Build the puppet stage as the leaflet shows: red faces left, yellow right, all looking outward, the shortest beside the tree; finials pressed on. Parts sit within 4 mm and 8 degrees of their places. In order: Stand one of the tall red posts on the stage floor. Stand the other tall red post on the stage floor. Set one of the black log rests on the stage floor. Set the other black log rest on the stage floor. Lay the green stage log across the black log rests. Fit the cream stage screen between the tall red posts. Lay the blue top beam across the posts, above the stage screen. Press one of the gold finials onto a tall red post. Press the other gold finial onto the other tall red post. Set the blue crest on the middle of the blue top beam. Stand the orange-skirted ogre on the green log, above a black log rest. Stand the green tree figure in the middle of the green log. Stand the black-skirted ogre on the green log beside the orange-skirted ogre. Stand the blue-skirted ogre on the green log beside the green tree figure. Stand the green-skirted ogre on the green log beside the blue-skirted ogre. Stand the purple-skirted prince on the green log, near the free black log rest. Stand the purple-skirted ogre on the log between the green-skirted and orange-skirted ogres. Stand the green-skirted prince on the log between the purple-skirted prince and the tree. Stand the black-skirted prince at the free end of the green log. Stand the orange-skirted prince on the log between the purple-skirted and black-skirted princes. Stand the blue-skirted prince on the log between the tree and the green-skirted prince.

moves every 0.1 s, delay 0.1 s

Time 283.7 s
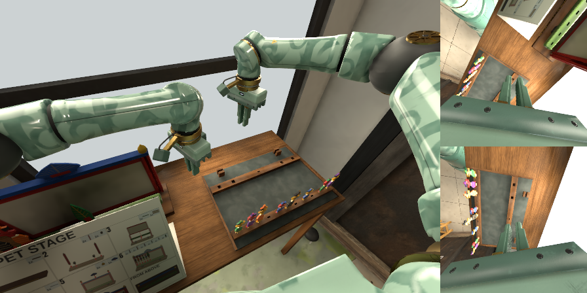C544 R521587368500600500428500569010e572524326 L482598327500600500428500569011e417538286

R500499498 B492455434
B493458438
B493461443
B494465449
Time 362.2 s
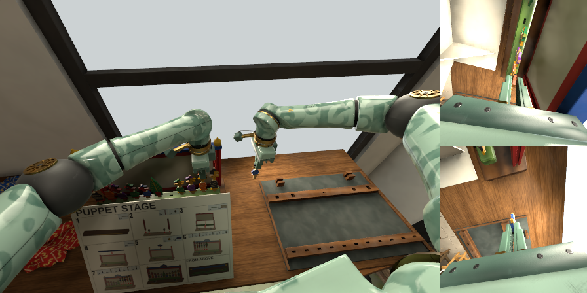C544 R537626353500600500487500599004e595545319 L486621340501600499487501599011e435559289

hold
hold
hold
R500497499 L500497499
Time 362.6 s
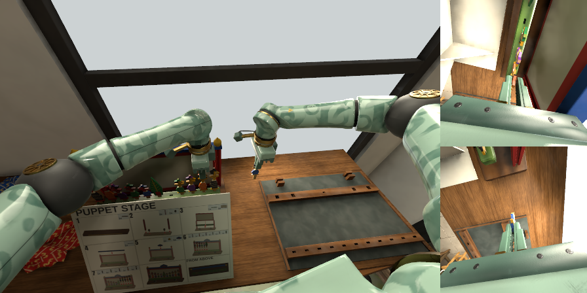C544 R537626353500600500487500599004e595545319 L486620340501600499487501599011e435559289

R499485499 L500486499
R498471499 L497475499
R494460497 L484473496
R489453495 L469476492
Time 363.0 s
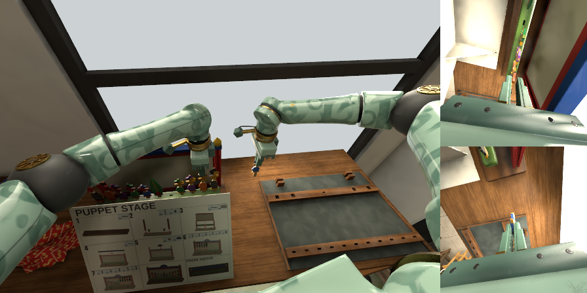C544 R536617353500600501487499599004e596540319 L485613340501600499487501599011e431554289

R482451494 L457484490
R476454492 L451493489
R470460489 L449496489
R464466487 L449496488
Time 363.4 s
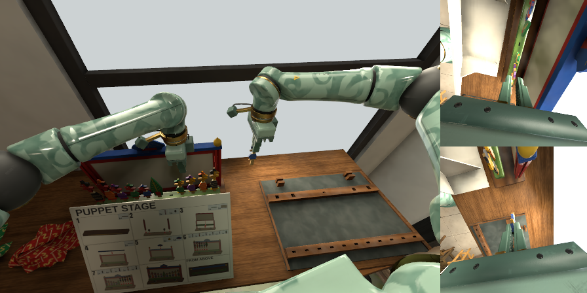C544 R529599351500600501487499599004e593532320 L469608336501600500487500599011e416552286

R458473486 L449496488500500501500
R455479485 L449497488
R453486484 L449497488
R451491484 L450497488
